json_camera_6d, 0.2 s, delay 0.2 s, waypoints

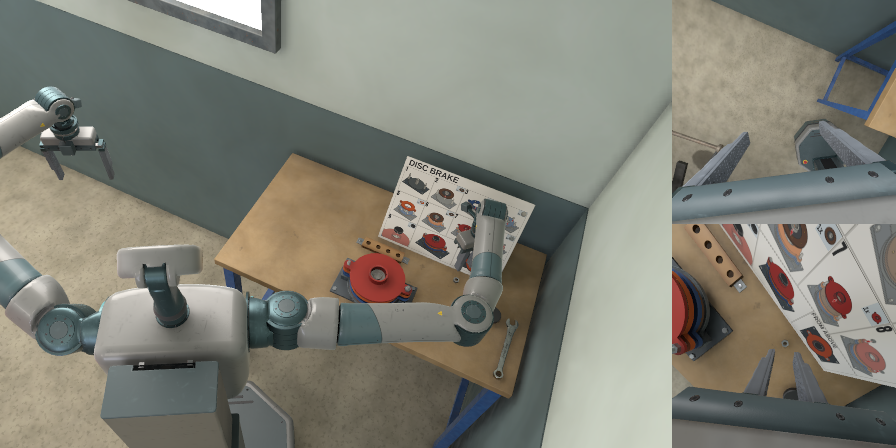R 403 127 1621, -9 60 79, 93 -23 28, 34. L -724 -144 1498, -8 60 80, 99 -2 12, 128. Base. Camera 1442, 8 -59 -80
{"right": {"position": [0.403, 0.127, 1.621], "rotation": [-0.353, -0.764, 0.540, 0.931, -0.230, 0.284], "gripper": 0.034}, "left": {"position": [-0.724, -0.144, 1.498], "rotation": [-0.085, -0.802, 0.591, 0.993, -0.019, 0.118], "gripper": 0.128}, "base": [0.000, 0.000, 0.000]}

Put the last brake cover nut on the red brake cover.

{"right": {"position": [0.403, 0.143, 1.645], "rotation": [-0.376, -0.758, 0.533, 0.923, -0.252, 0.291], "gripper": 0.034}, "left": {"position": [-0.725, -0.144, 1.498], "rotation": [-0.085, -0.803, 0.590, 0.993, -0.019, 0.117], "gripper": 0.128}, "base": [0.000, 0.001, 0.001]}
